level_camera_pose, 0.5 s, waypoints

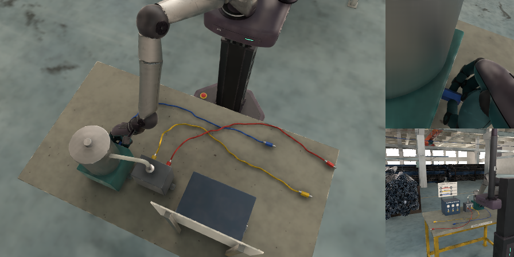R -332 1161 443, -16 92 -35, -91 0 42, 1, tips 13 37 104, 18 61 108, 7 46 62, -10 43 56, -22 42 51. Base. Camera 1209, -2 91 41, 100 3 0
R417790361484592465409500542001t500500500i500500500m500500500r500500500l500500500 B500500500

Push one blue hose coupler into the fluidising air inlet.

R417790362484592465409500541000t502506497i501493497 B500500501
